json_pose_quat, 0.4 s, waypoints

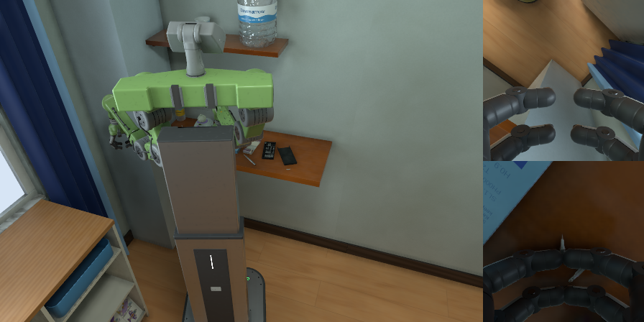R 613 23 921, 18 10 -98, -44 90 1, 0, tips 18 -8 130, 18 7 130, -18 6 130, -18 -6 130. L 368 485 1069, 1 0 -100, -34 94 0, 14, tips 18 15 131, 18 -14 130, -18 -14 130, -18 15 130. Base. Camera -1094 -211 2093, 79 5 -61, 3 -100 -4
{"right": {"position": [0.613, 0.023, 0.921], "rotation": [0.099, -0.226, 0.969, 0.028], "gripper": 0.000, "thumb": [0.018, -0.008, 0.130], "index": [0.018, 0.007, 0.130], "middle": [-0.018, 0.006, 0.130], "ring": [-0.018, -0.006, 0.130]}, "left": {"position": [0.368, 0.485, 1.069], "rotation": [0.003, -0.172, 0.985, -0.001], "gripper": 0.014, "thumb": [0.018, 0.015, 0.131], "index": [0.018, -0.014, 0.130], "middle": [-0.018, -0.014, 0.130], "ring": [-0.018, 0.015, 0.130]}, "base": [0.000, 0.000, 0.000]}

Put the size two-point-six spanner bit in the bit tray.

{"right": {"position": [0.590, 0.038, 0.929], "rotation": [0.100, -0.226, 0.969, 0.028], "thumb": [0.018, -0.005, 0.129], "index": [0.018, 0.003, 0.129], "middle": [-0.018, 0.002, 0.128], "ring": [-0.018, -0.002, 0.128]}, "left": {"thumb": [0.018, 0.016, 0.130], "index": [0.018, -0.015, 0.130], "middle": [-0.018, -0.015, 0.130]}}
